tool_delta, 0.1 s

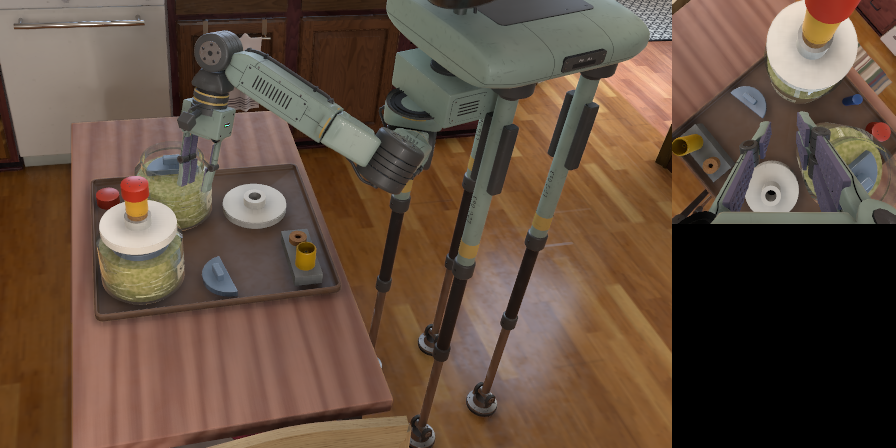R -187 879 1170, -14 95 -29, -90 0 44, 32. Base. Camera 1060, 6 64 77, 100 -9 0

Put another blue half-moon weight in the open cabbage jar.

R512478514506494483500 B500500500
